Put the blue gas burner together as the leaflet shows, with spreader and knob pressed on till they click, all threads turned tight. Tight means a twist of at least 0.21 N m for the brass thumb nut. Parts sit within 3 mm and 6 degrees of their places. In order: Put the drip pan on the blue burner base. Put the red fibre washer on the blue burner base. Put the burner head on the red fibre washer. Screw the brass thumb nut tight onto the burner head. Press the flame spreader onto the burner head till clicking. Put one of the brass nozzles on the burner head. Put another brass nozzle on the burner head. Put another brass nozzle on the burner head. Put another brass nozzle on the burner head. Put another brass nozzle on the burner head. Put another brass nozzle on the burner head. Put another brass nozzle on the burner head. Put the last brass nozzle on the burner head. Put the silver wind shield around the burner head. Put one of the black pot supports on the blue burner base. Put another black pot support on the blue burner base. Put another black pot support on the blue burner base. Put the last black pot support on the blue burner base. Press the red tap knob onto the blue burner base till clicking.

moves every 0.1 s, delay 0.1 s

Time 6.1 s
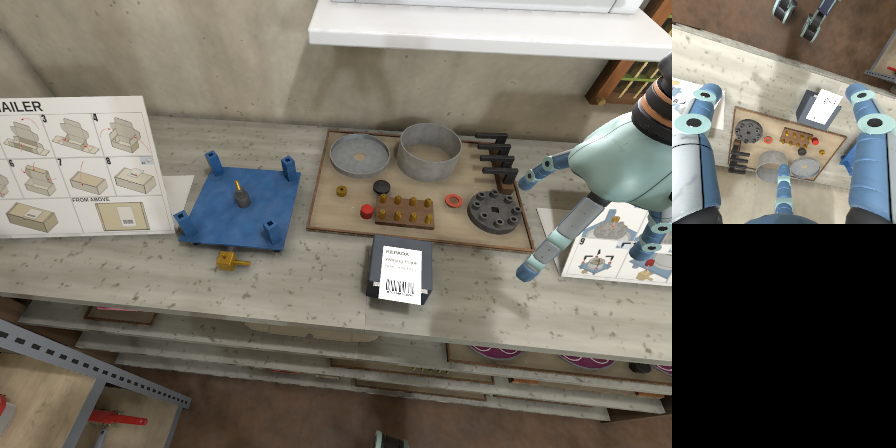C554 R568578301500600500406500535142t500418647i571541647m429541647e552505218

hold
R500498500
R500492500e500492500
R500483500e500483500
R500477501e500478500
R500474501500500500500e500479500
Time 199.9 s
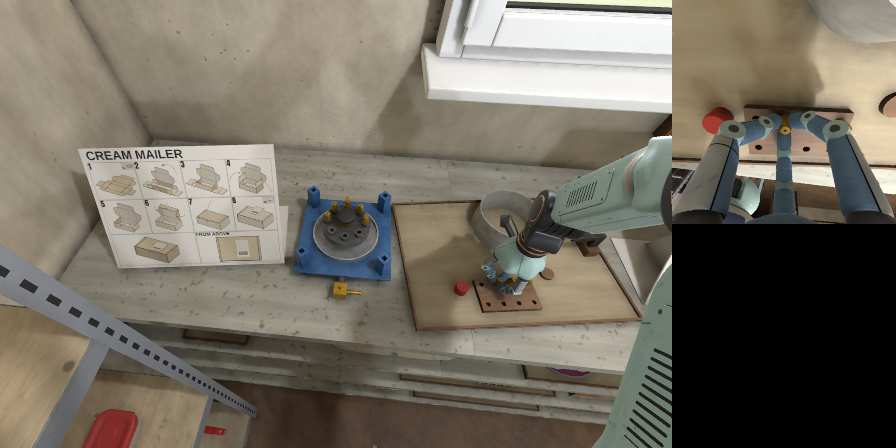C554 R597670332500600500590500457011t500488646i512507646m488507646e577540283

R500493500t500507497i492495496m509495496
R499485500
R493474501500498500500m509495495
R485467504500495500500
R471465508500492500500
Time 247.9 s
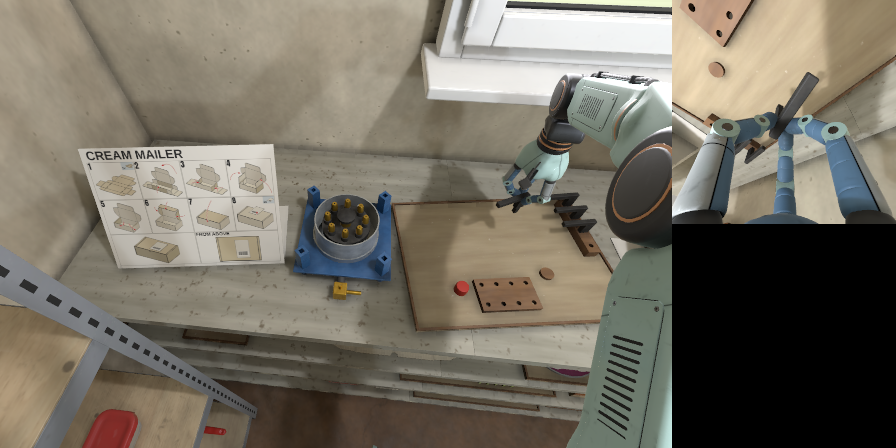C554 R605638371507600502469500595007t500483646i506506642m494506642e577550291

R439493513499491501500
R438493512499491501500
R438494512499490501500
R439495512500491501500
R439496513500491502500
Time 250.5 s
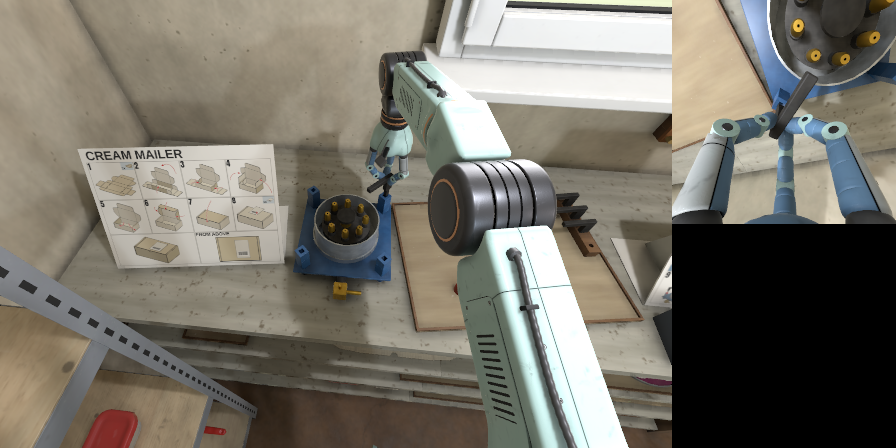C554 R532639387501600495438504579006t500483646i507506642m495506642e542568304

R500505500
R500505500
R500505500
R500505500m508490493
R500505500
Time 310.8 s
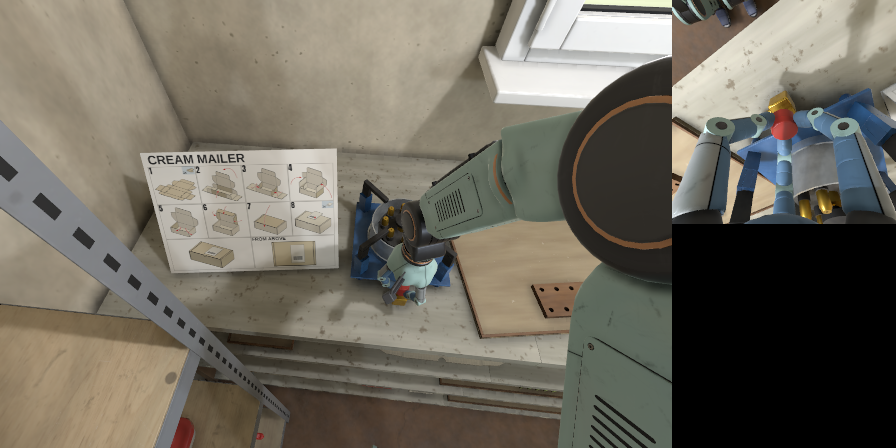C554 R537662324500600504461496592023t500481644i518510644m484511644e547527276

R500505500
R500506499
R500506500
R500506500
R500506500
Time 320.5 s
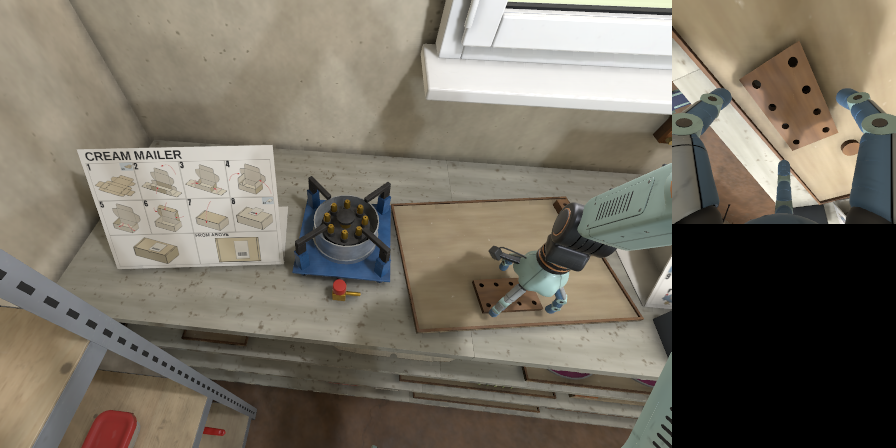C554 R601668321500600500584500554128t500428647i562536647m438536647e579534277

R500515500
R500510499501501501500
R500507499
R500503500500500500500
hold
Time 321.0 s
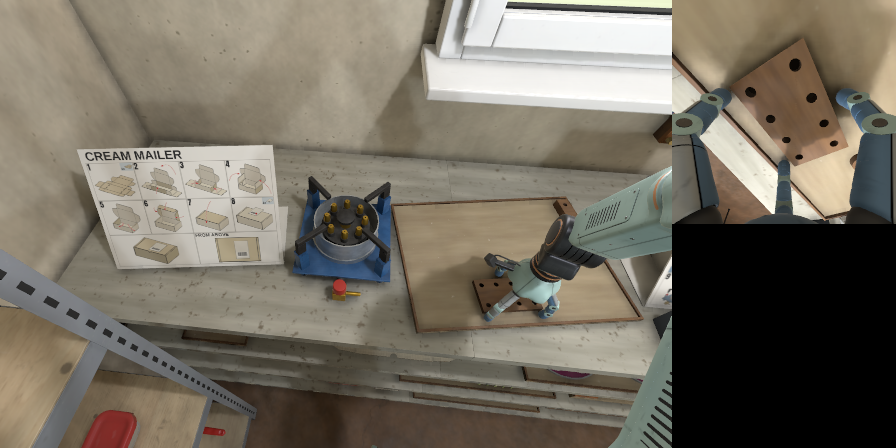C554 R601674321500600500585500553128t500428647i562536647m438536647e581539280

hold
Rt500507500i496497500m505497500
Rt500513500i490494500m510494500
Rt500512500m510494500
Rt500506500i496498500m501500500
Rt500499501i495497501m505497501
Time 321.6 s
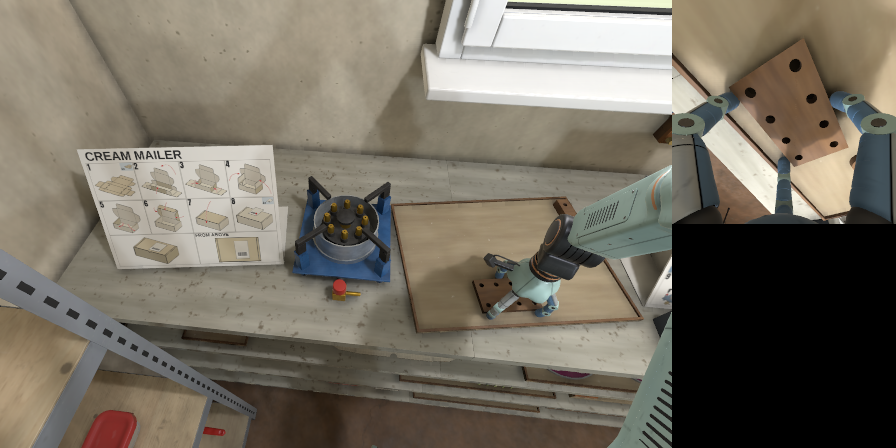C554 R601674321500600500585500553109t500439647i555532647m446531647e581539280

Rt500508502i483490501m517491501
Rt500518500i471483498m529483498
Rt500520499i470483497m527486497
Rt500523497i464479494m527490495
R500500503t500518498i469481496m518501497
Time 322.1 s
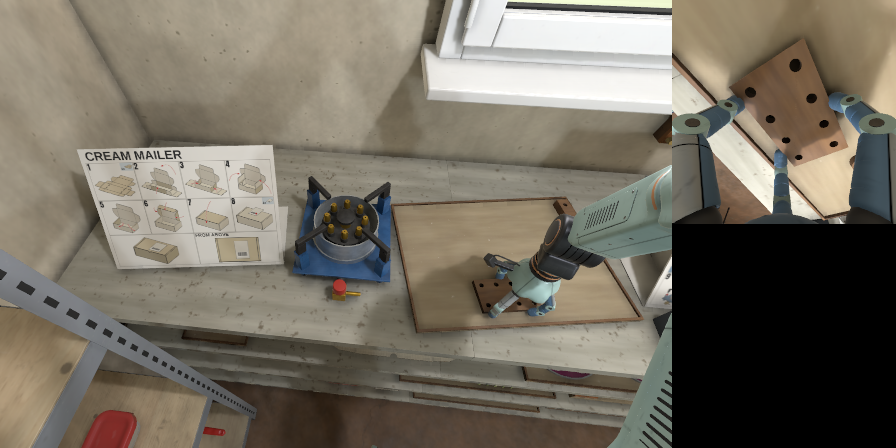C554 R601674321500600500584500554093t500445648i554531647m457518647e581539280

R501500507500501500500t500511499i477484498m509510499
R501500513500502500500t500505499i483486499m504515500
R501500519501503500500t500502500i488487500m501514500
R501500524500504500500t500499500i488493500m500507500
R501500528500505500500t500499500i490495500m500505500
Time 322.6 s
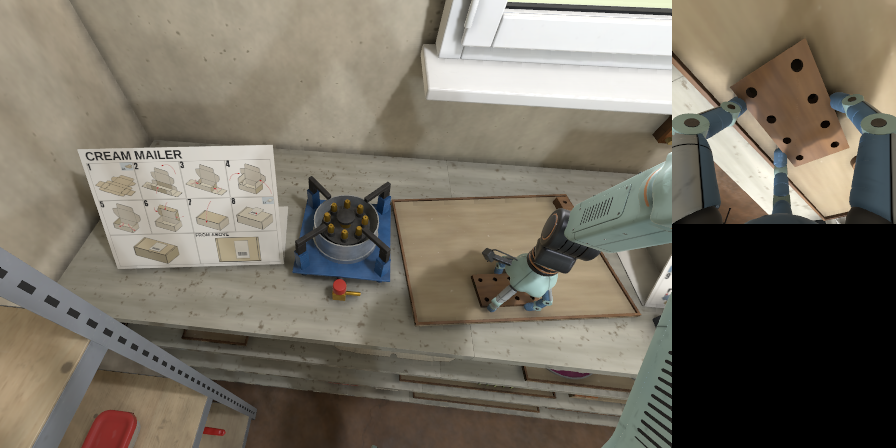C554 R601674326500600500586500552096t500445647i555530647m455521647e581541283

R500500529501505500500t500499500i491497500m500504500
R501500530501505500500i492498500m499506500
R501500529500505500500t500499500i493498500
R501500529501505500500i494499501m500505500
R501500529501505499500i495499501
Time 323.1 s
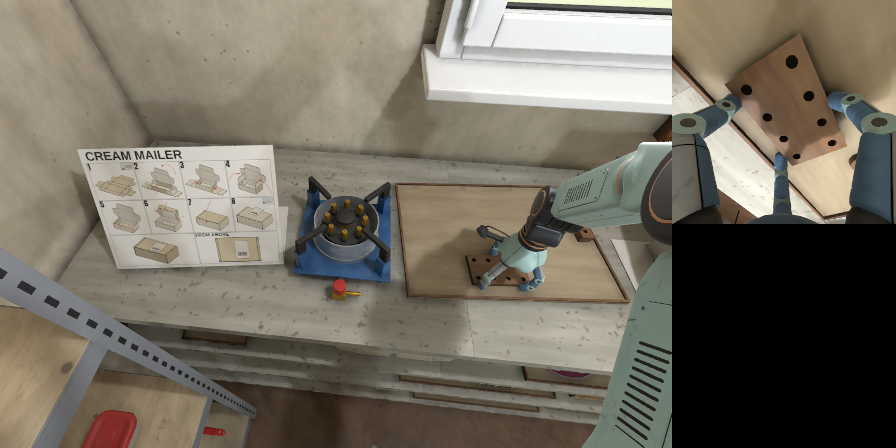C554 R601675340499600499589501545102t500439647i554529646m451524647e580548289

R501500528501505499500i497499500m501504500
R501500526501504500500t500503500i494498500m503503500
R501500522501504500500t500507500i490495500m508500500
R501500516t500511500i486492500m514497500
R501500511t500513500i484491500m515496500
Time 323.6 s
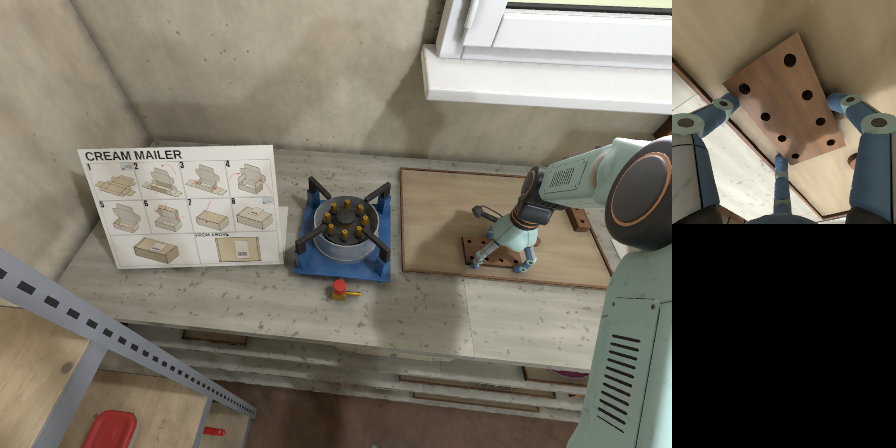C554 R602674352500600500592500539103t500438647i553530646m449525646e580554293

Rt500511500m514496500
Rt500509500i487493500m510499500
R500500503t500506500i489495500m507501500
Rt500503500i491496500m504503500
Rt500502500i494497500m503502500
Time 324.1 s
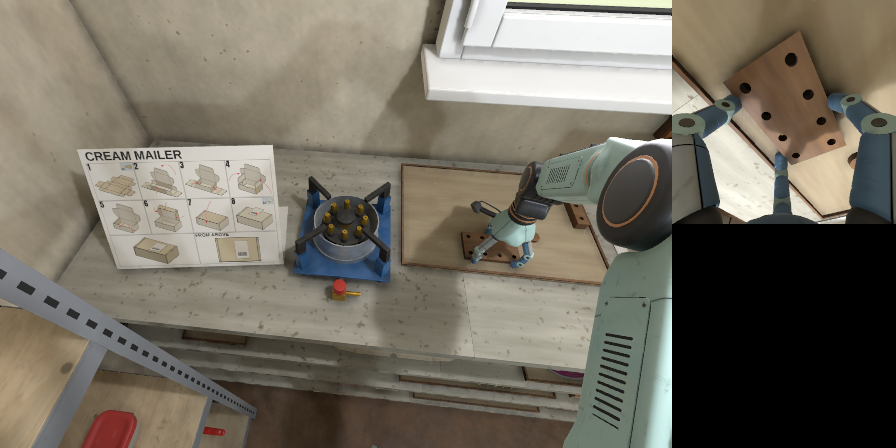C554 R602674354500600500592500538100t500441646i553530646m452523647e580555293

Rt500501500i498498500m501501500
Rt500499500i501500500m499500500
Rt500497500i502501500m498501500
Rt500495500i504502500m496503500
R500500500t500485500i511507501m484512500
Ri508505500m484514499
Rt500493500i504502500m488511499
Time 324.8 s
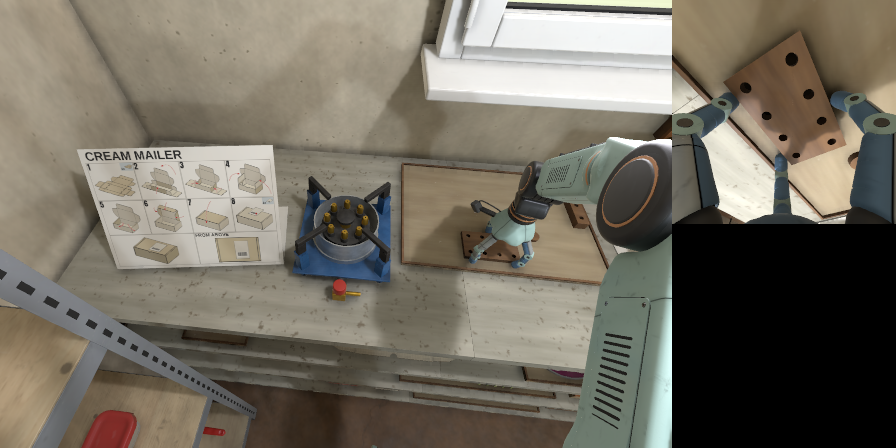C554 R602674355500600500592500538113t500434647i559534646m446527647e580555293

Ri499499500m498504499
Rt500502500m502500500
Ri499500500
hold
R500499500
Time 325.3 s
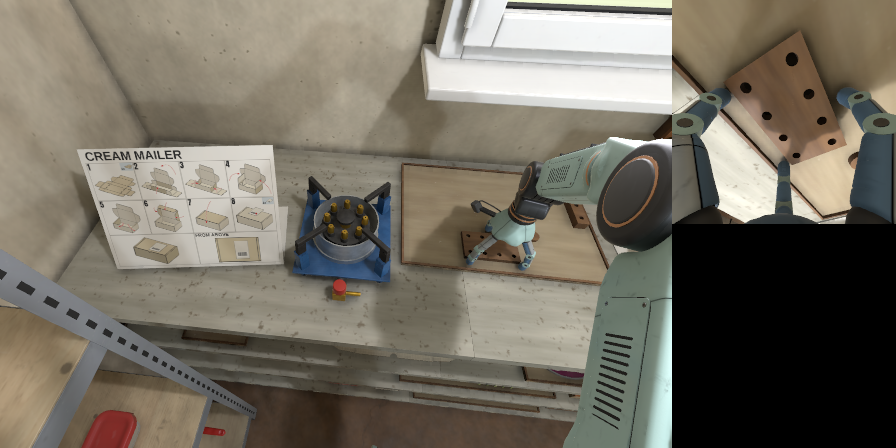C554 R602674354500600500593500538129t500428647i563536647m437536646e580555293

R500493500
R500485500
R502475498500499500500
R506468494499496500500t500494500i506503500m495503500
R519466484500488500500t500482495i516509495m485509495
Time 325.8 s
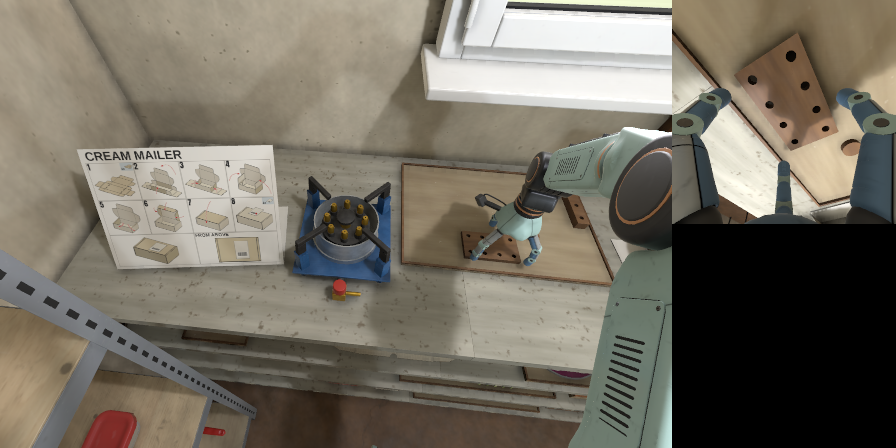C554 R603666354500600500592500539129t500428647i562536647m437536646e579551291

R533471472500479500500t500481494i516509494m484509494
R541478465499473500500
R544483462499469500500i505503497
R546487462499467500500t500499499
R547489463500466500500
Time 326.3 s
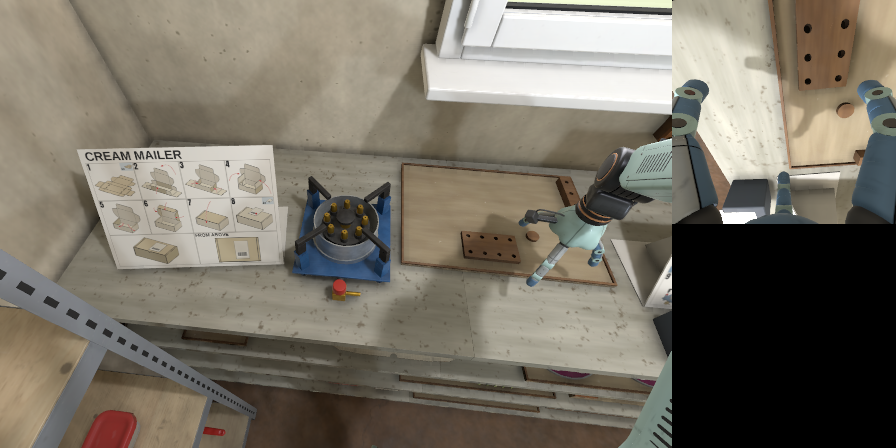C554 R622653337500600500565500576142t500408641i579545641m421545641e585539279

R547492464500466500500
R547493466499466499500
R548494467499466499500
R549495469500466499500
R550495471500466500500
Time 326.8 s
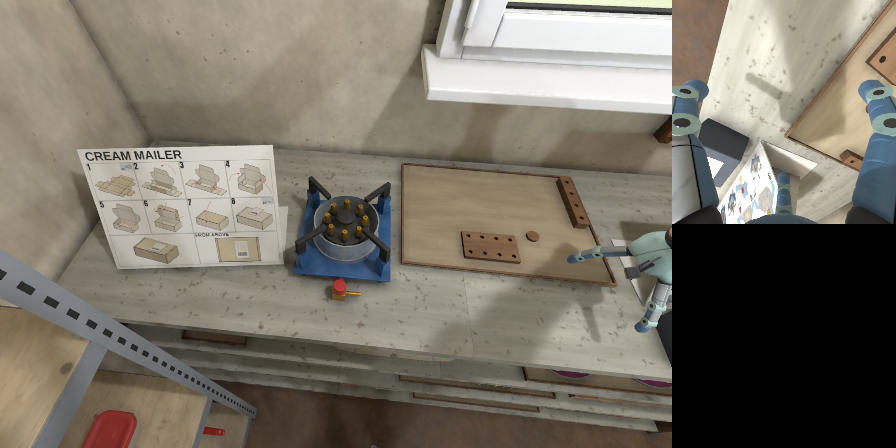C554 R648649317500600501506499600142t500408640i579545641m420546641e597537268

R553495472499465499500
R554497474499467499500
R555498475500468499500
R553501478500470499500
R549503481500474499500
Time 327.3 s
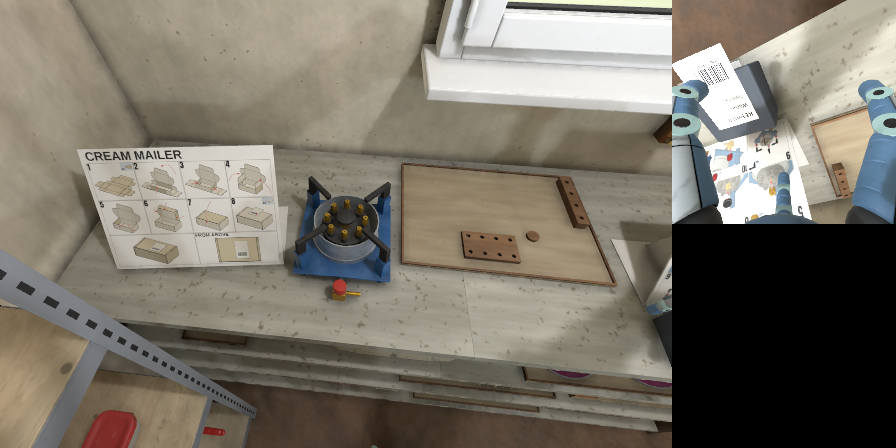C554 R680647302500600500441500581142t500408640i579546641m420546641e614547261

R540507485500480499500
R530510489500486499500
R516512494500492499500
R506512497
R501507499
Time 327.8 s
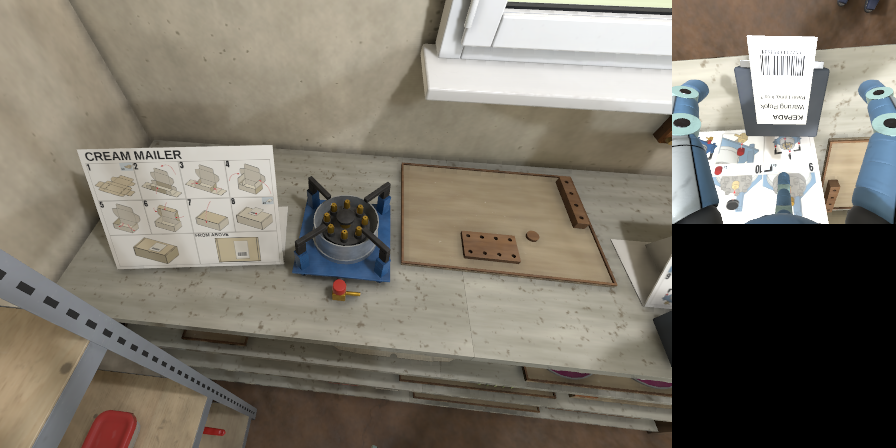C554 R693652296500600500424500565142t500408640i579546641m420546641e622557258

R500502500
hold
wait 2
R500504498
R500509496500501501500
R500516496
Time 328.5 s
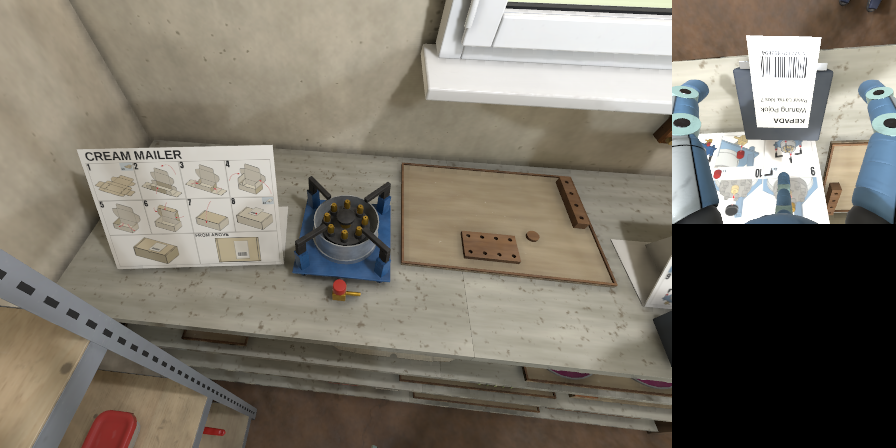C554 R694653296500600500424500565142t500408640i579546641m420546641e623558258

R500520498500501500500t500503502i498499502m503499502
R500520499t500510504i489494505m511494505
R500516500t500505503i497499502m503499502
R500511500t500502502i497499502m502499502
R499507500
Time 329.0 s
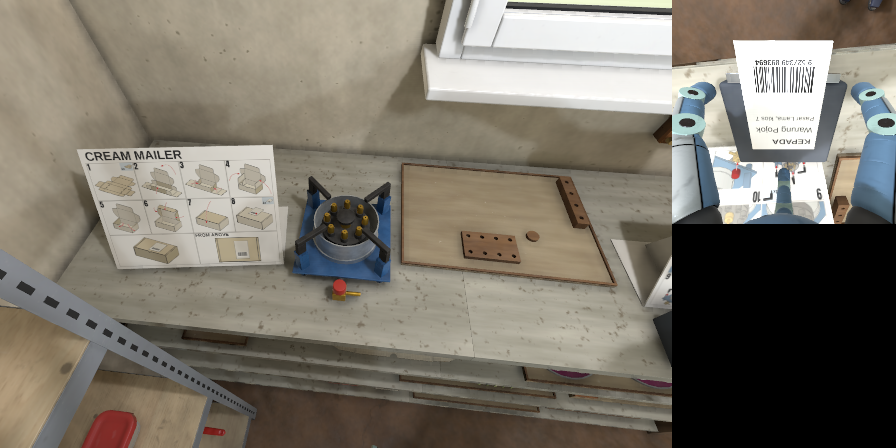C554 R694663295500600500425500566142t500415644i574543644m426543644e625563259

R499503500t500502501i490494505m510494505
R500501500t500517505i471483509m529483509
Rt500506503i492495504m509495504
Rt500518506i481489505m520489505
Rt500531505i461476502m534480500
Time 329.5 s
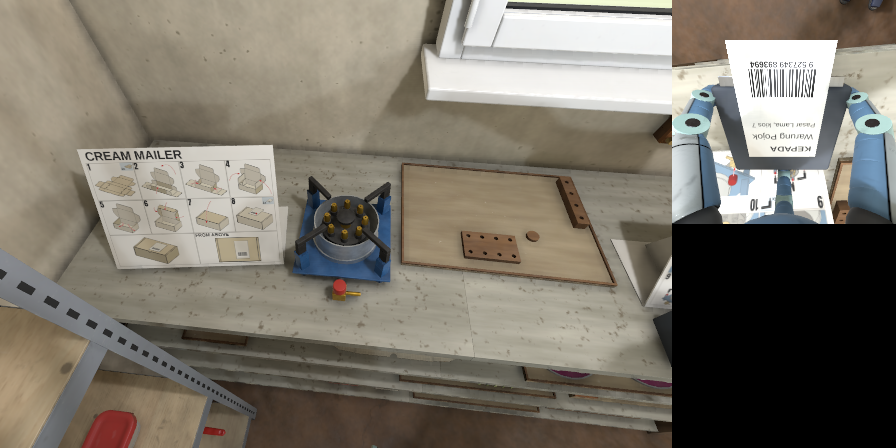C554 R694665295500600500425500566130t500421647i564538649m443533651e625563259

Rt500543504i446467497m549471494
Ri447465496
Rt500540503
Ri448463496m546472493
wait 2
R499500501
R499497501
R499494501i449462496m546473493
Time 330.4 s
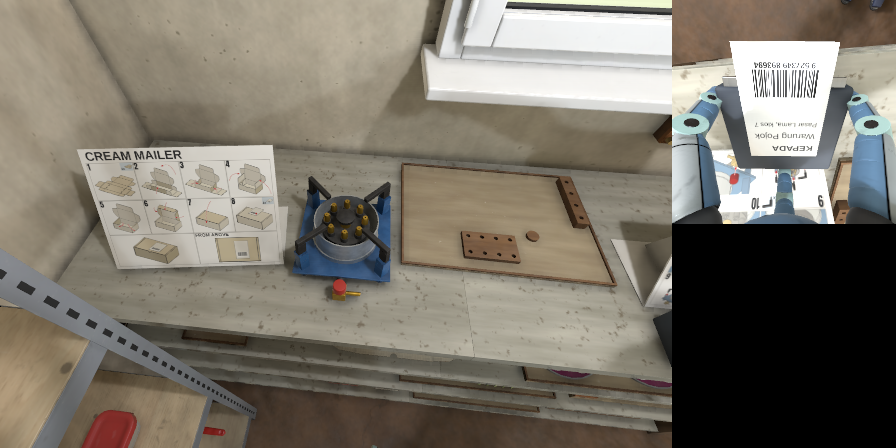C554 R694664294500600500425500566125t500424648i562540649m446532652e625563259

R497490502
R493487502
R488485503t500541503i449466497m546473493
R484485503
R481487503
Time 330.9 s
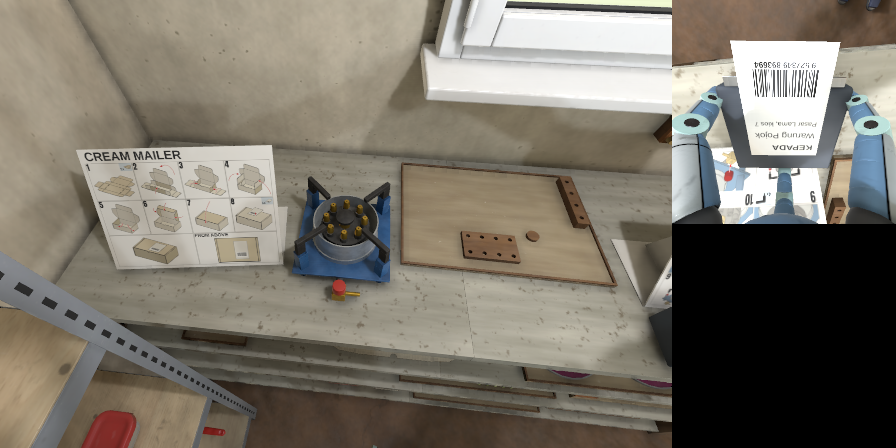C554 R689662295500600500425500566125t500425648i561541649m446532652e622558259

R478483503
R475484504
R471488504500500500500
R469493504
R467493505
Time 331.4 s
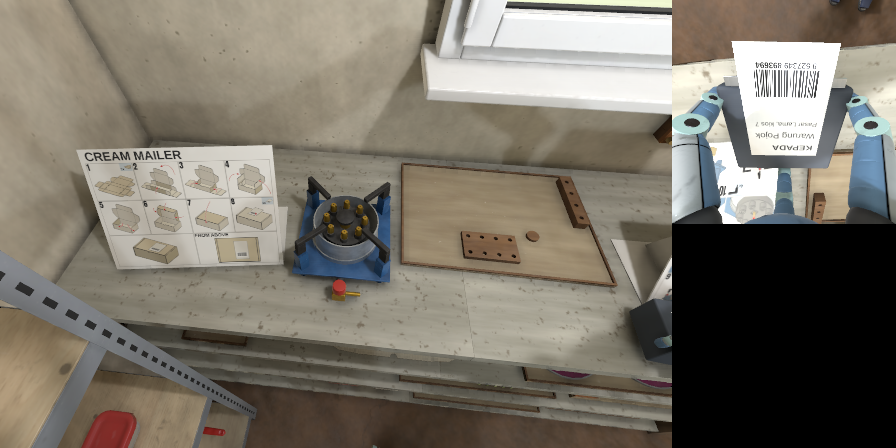C554 R676660297500600500425500566125t500425648i560541649m446532652e616550260

R464492505
R460492506
R459492507
R457493508500499501500
R456493508
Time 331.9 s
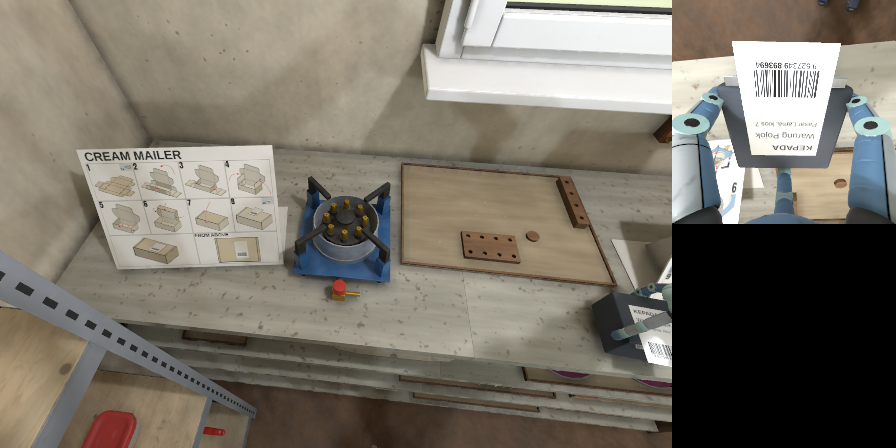C554 R653659302500600500425500566125t500425648i560541649m446532652e603538263

R455493508
R455492509
R455493509
R456493510
R458493510500499500500
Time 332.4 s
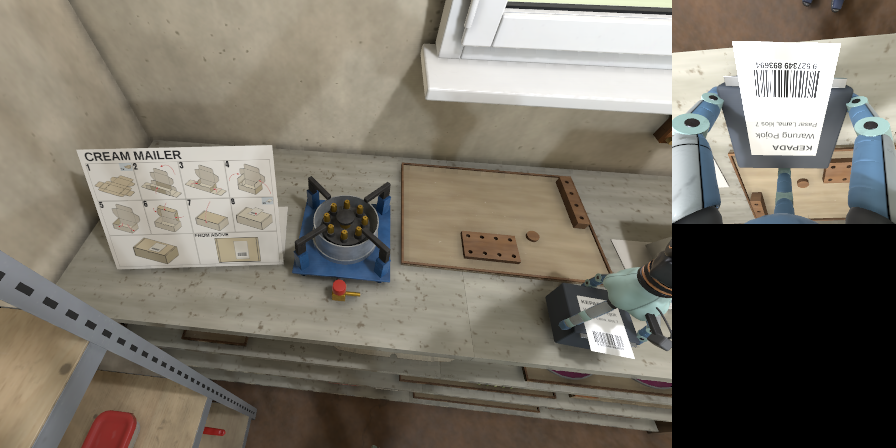C554 R629659307500600500425500566125t500425648i560541649m446532652e591531266

R459493510
R461494509
R463494509
R467494509
R469493508
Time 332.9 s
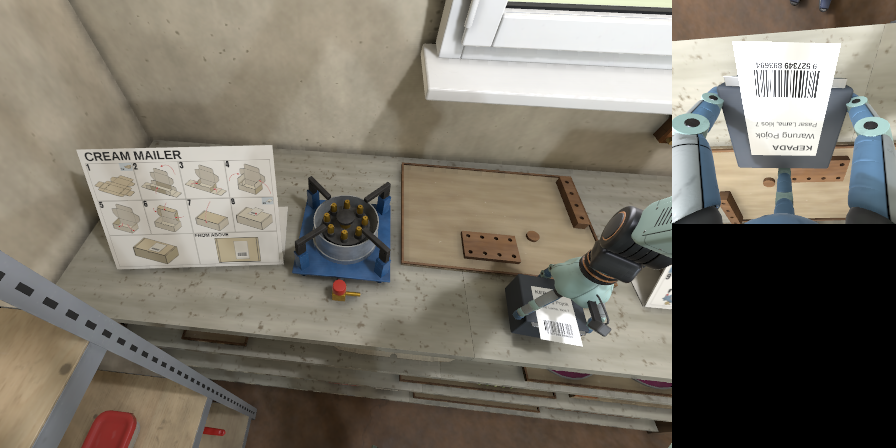C554 R610659312500600499424501565125t500425648i560541649m446532652e583529268

R472494507
R475494506
R477495506
R480497505
R485500503
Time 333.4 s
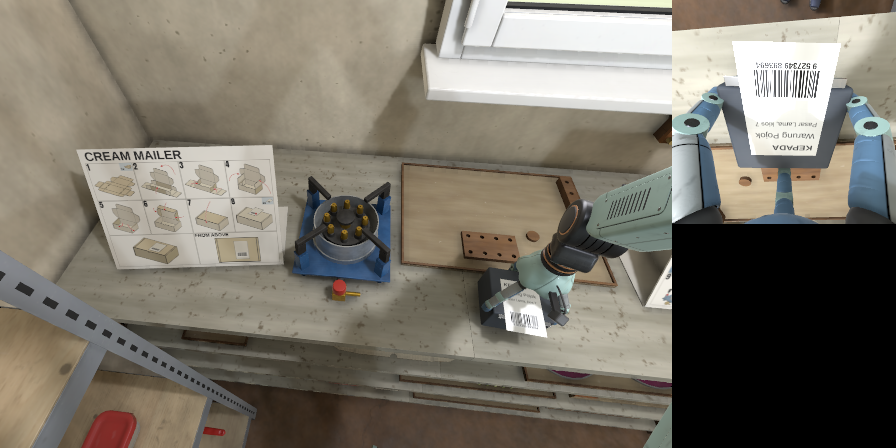C554 R596660316500600499424500565125t500425648i560541649m446532652e576528271

R490503501
R495504500
R498503500
R500500500
R500501500
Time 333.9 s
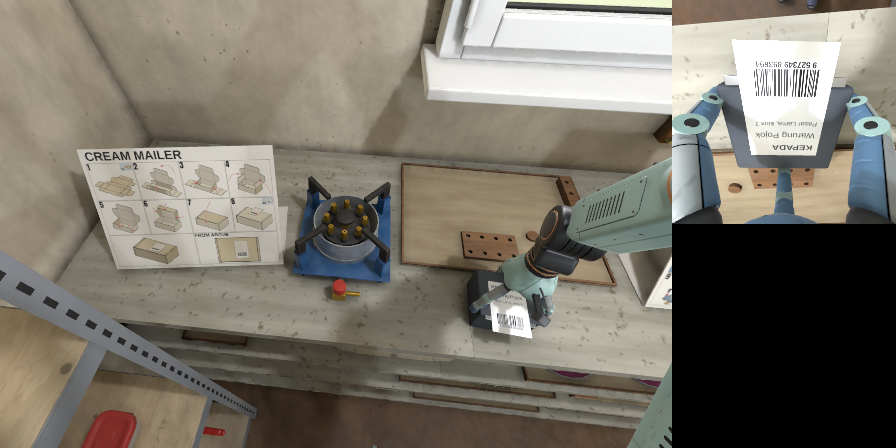C554 R593664317500600500424500565124t500425648i560541649m446532652e575530274

hold
hold
hold
R500494500
hold
R500495501500500500500
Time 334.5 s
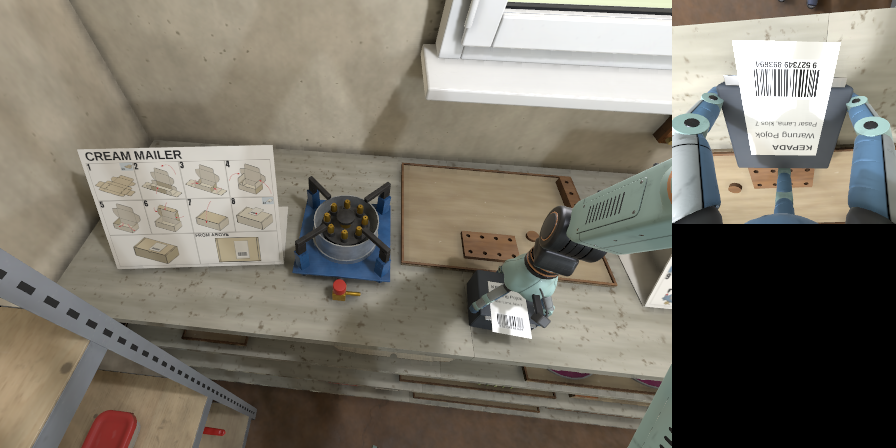C554 R593664317500600500424500565124t500425648i560541649m446532652e574529274

hold
R500494500
hold
hold
hold
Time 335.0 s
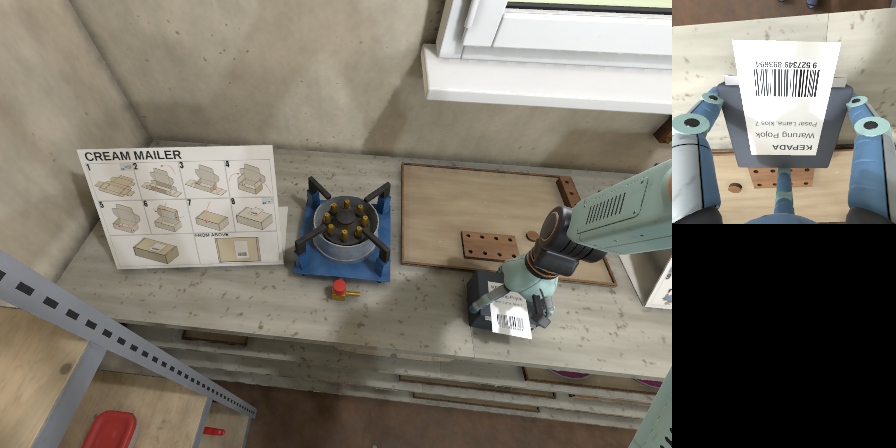C554 R592664317500600500424500565124t500425648i560541649m446532652e574529274

R500494500
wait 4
R500500499t500524504i469478503m528483499
Rt500504501i495496502m505497501
Rt500498500i501501501m498501501
Rt500496500i503501500m497502500
Rt500491498i507502497m491505497
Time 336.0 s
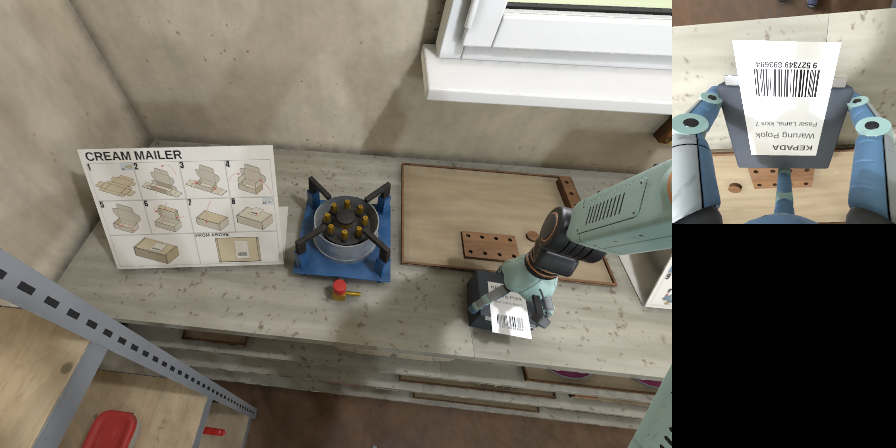C554 R593664317500600500424500565129t500423648i563543648m445533652e575529274

Rt500490496i511502495m484509493
Rt500491495i514503493m485508493
Rt500497498i508500497m489506495
Ri502498500m494503497
Ri499498501
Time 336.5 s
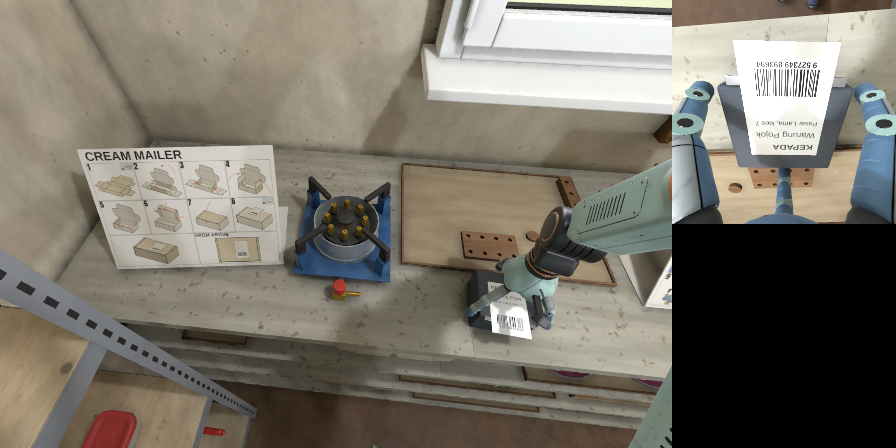C554 R593664317500600500424500565142t500411643i577545643m428542645e575529274

Rt500501500m498501499
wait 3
R500499501
R500497502
R501491502
R501479501
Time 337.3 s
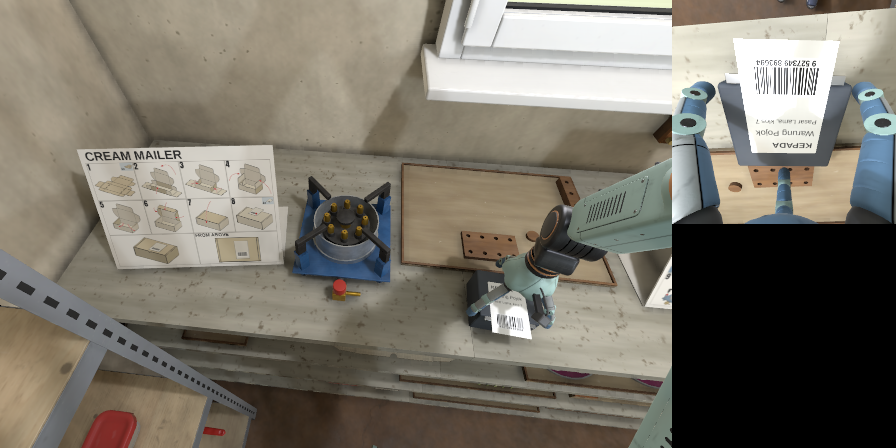C554 R593662317500600500424500565142t500413644i575544644m426543644e574528273

R500466499
R499455496
R499450493
R499450490
R499457488
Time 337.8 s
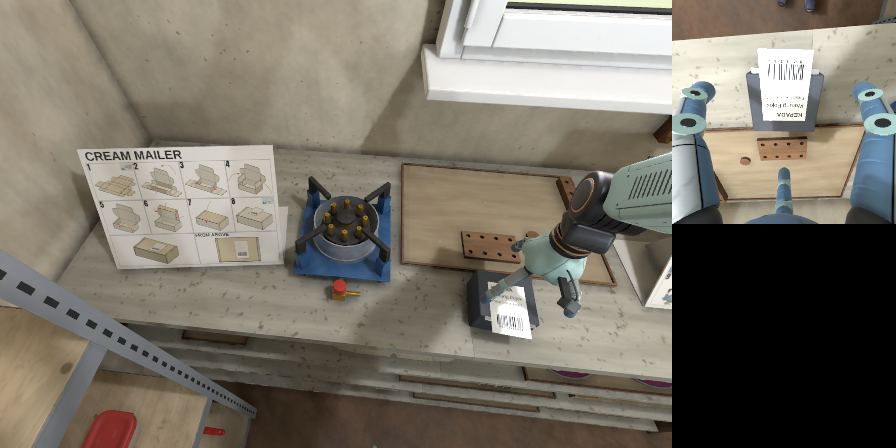C554 R592641315500600501424500565142t500413644i575544644m426543644e569519261

R499465489
R499474492
R499483494
R500491496
hold
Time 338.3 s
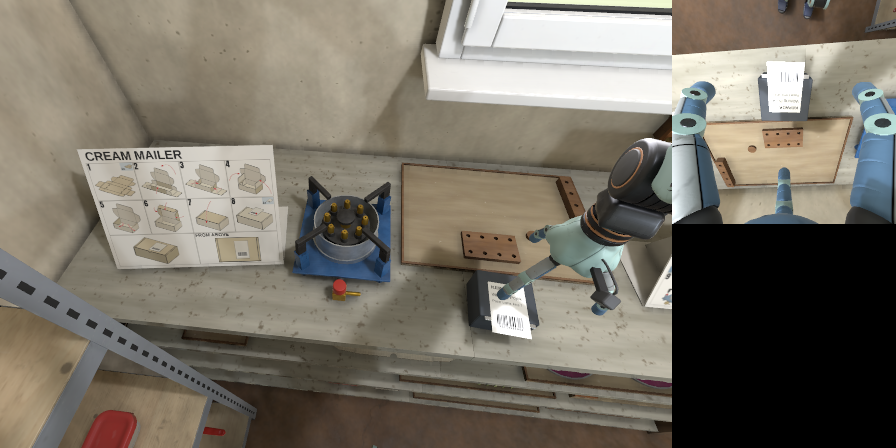C554 R592626310500600500424500565142t500413644i575544644m426543644e564512248

hold
hold
hold
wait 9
R500500500500499500500
hold
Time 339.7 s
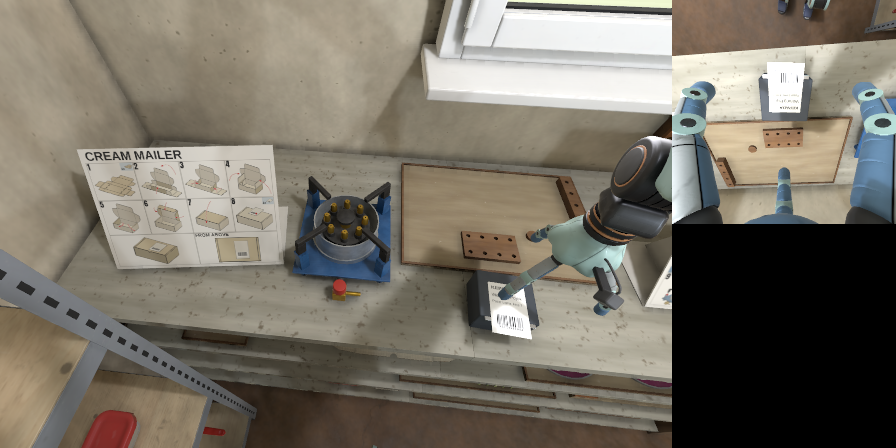C554 R592626310500600500424500565142t500413644i575544644m426543644e564512248

hold
hold
hold
hold
hold
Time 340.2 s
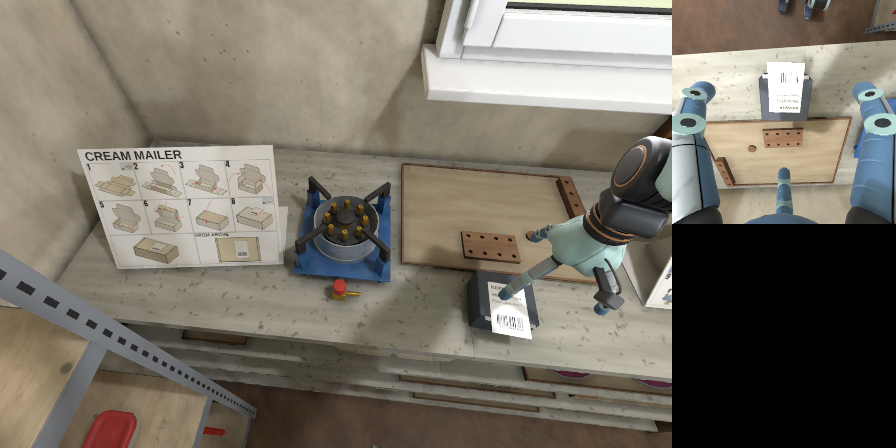C554 R592626310500600500424500565142t500413644i575544644m426543644e564512248

done
